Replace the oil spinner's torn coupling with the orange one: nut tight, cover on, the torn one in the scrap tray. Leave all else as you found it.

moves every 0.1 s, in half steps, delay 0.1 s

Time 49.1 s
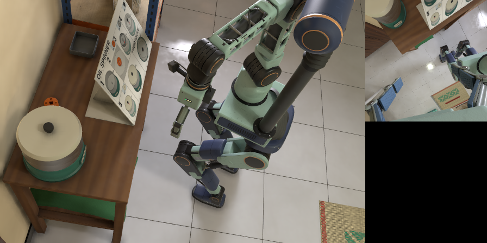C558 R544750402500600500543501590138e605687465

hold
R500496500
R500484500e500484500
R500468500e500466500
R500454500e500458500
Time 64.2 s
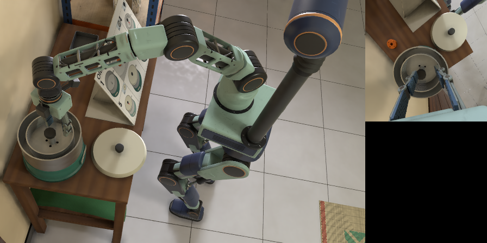C558 R445789406501600500584499445054e527696425

R487544499499518503500
R496536500
R500520500
R500508500501500502500
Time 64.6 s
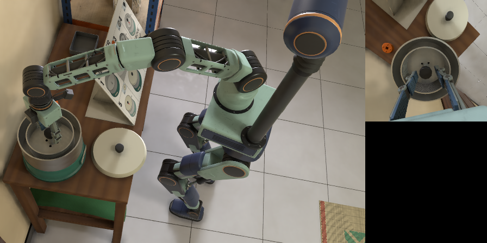C558 R440798405501600500573499432054e522703423

R500500500
hold
R501500502500500500493
hold
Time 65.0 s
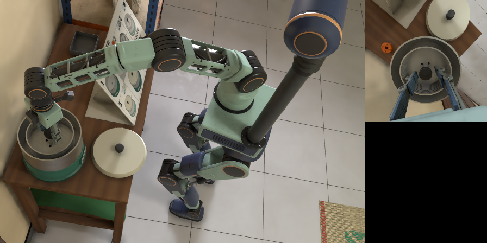C558 R440799405500600500573500432054e522703423

R498502501500500500460
R496502501500500500460
R498500501500500500460
R500500500500500500490
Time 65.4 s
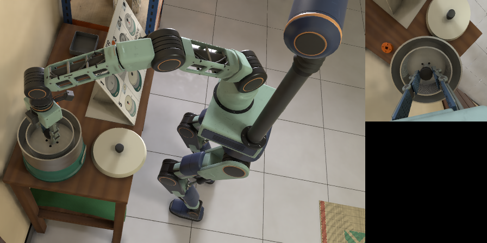C558 R440799405500600500573500432037e522703423

R500500500500498500490
R500500500500474500490
R500500500500444500500
R500500500500416500500
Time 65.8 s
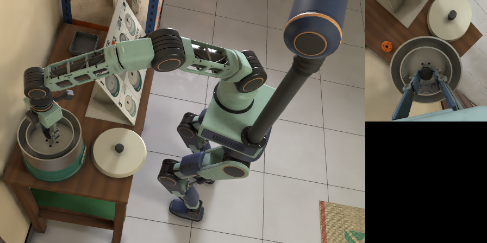C558 R440799405500600500578500438036e522703423

R500500500500398500500e493496528
R500500500500390500500
R500500500497388499500
R500500500497388499500
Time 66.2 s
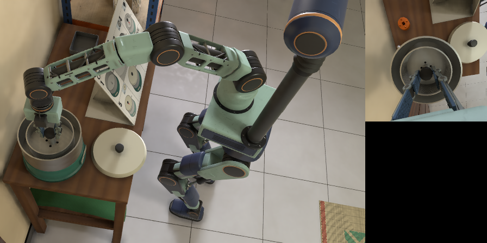C558 R440799405500600501600500506036e521703428

R500500500499388498500
R500500500499388498500
R500500500499390498500
R500500500499386498500
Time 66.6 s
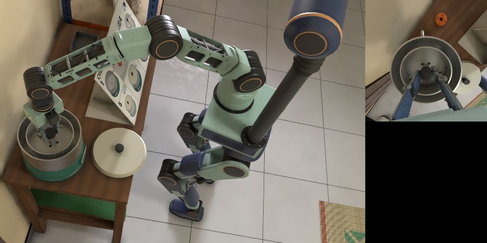C558 R440799406499600500561500579036e519703434

R500498500500388500500
R500498500500388500500
R500498500500388500500
R499498498500388500500
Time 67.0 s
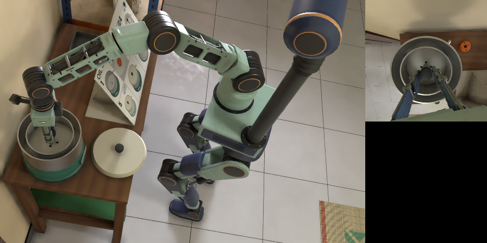C558 R440799406500600500479500598036e518704438

R499498498500388500500
R499498498500388500500
R499498498500386500500
R499498498500388500500
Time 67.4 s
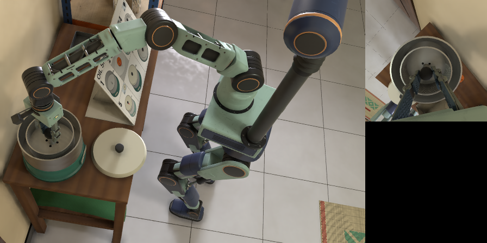C558 R440799406500600500413500548036e516705443

R499498498499388498500
R499498498499388498500e490518525
R499498498499386498500
R499496498499388498500
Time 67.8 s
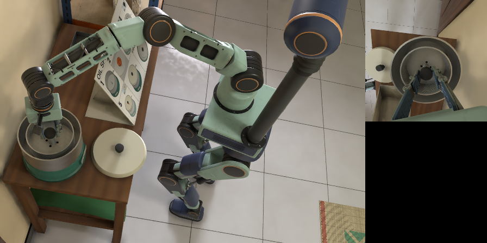C558 R440799406499600500406500466036e515708448

R499496498499392498500
R499496498499408498500
R499496498500434500500
R499496498500464500500
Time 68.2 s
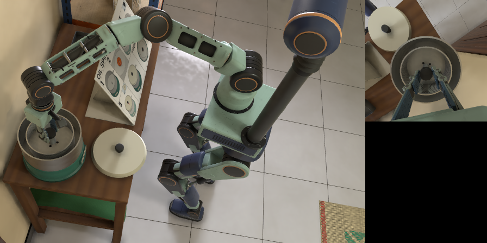C558 R440799406500600500459500409036e513711451

R499496498500488500500
hold
hold
R500500500500500500500
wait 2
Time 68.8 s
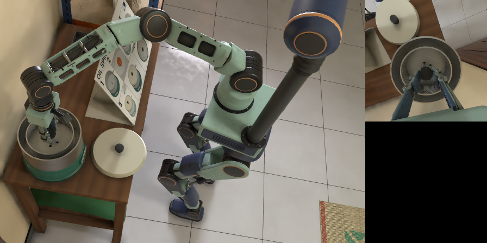C558 R440799406500600500475500403036e513711452

hold
R500500500500502500511
hold
R500500500500500500500
hold
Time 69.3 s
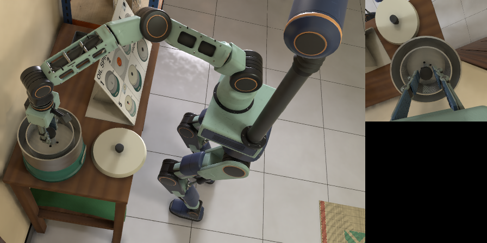C558 R440799406500600500474500403047e513711452

R502500499500506500500
R502500499500534500500
R499498498500566500500
R499498498502590499500
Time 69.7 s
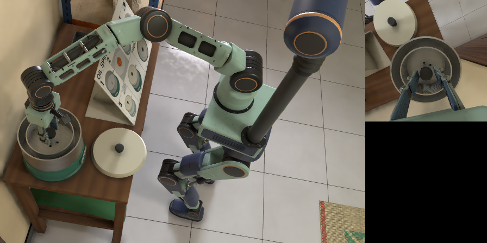C558 R440799406500600500463500407047e513711452

R500498500502606499500
R500500500500612500500
R499500503501612502500
R500500500500612500500
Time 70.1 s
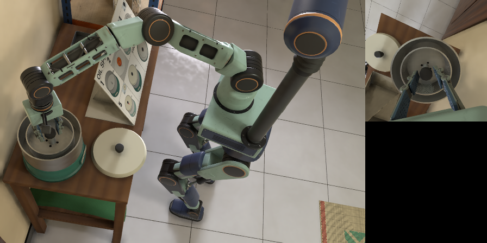C558 R440799405500600500409500458047e515708447

R500500500500612500500
R500500500500612500500
R500500500500612500500e505494485
R500500500502612499500
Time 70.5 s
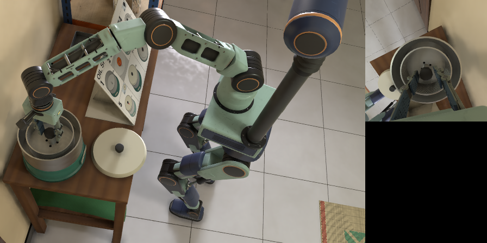C558 R440799406500600500409500541047e516705443

R501502502502612499500
R499500498500614500500
R500500500501612502500
R501500502501610502500
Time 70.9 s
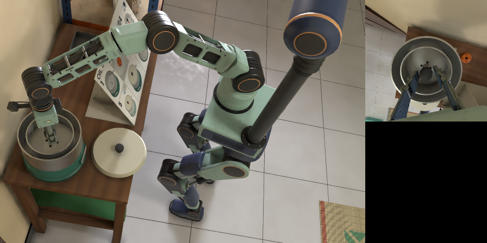C558 R440799405500600500472500596047e518704438

R500500500500610500500
R500500500500612500500
R500500500500612500500
R500500500500612500500
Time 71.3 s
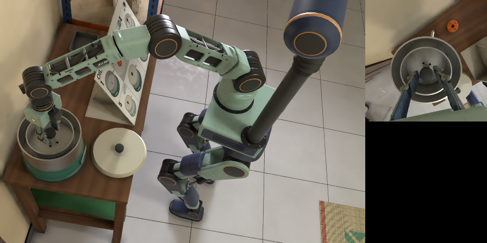C558 R440799406500600500554500584047e519703433

R500500500500612500500
R500500500502612499500
R500500500503610501500
R500502500501612502500
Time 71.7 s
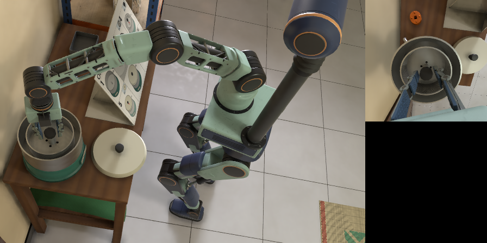C558 R440799406500600500599500514047e521703428

R500500500501606502500e503498486
R499500503500584500500
R501500502500556500460
R500500500500528500460
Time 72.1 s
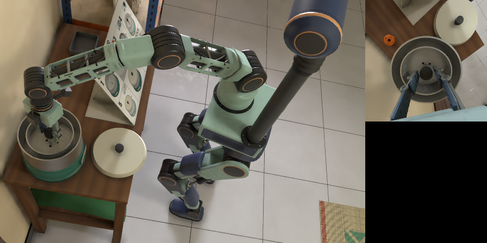C558 R440799406500600500581500441047e522703425

R500500500500508500460
R500502500500500500460
hold
hold
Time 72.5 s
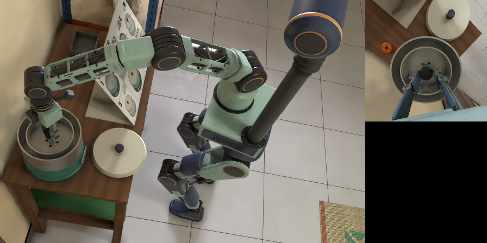C558 R440799405500600500573500432036e522703424

R500502500500492500500
R500500500500466500500
R500500500500436500500
R500500500500410500500
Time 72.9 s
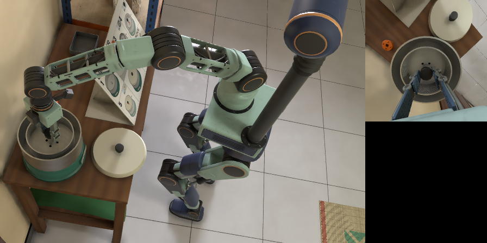C558 R440799405500600500580500441036e522703425

R500500500500394500500
R500500500500390500500
R501500502500388500500
R499500503500386500500
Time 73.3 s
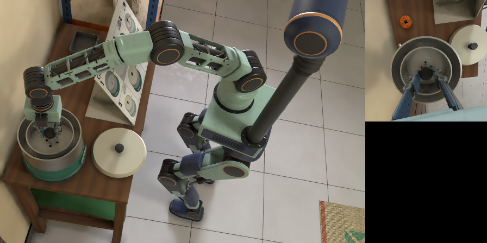C558 R440799405500600500599500512036e521702429

R498500501499388498500
R498500501499388498500
R500500500499388498500
R501500502499388498500
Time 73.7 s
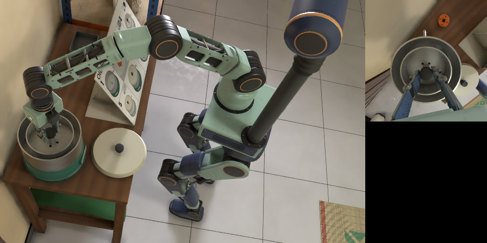C558 R440799406500600500556500583036e519703434

R501500502499388498500
R501500502500388500500
R501498502500388500500
R500498500500386500500
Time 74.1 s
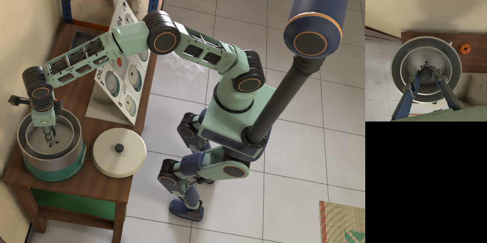C558 R440799406500600500474500596036e518703438

R500498500499388498500
R501498502499390498500
R501498502500388500500
R501498502499386498500e491514527
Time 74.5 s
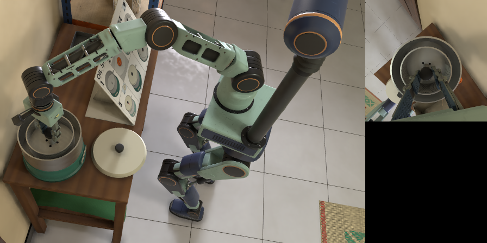C558 R440798406500600500410500543036e517705443

R501498502499388498500
R501498502499390498500
R501498502499386498500
R501498502499386498500
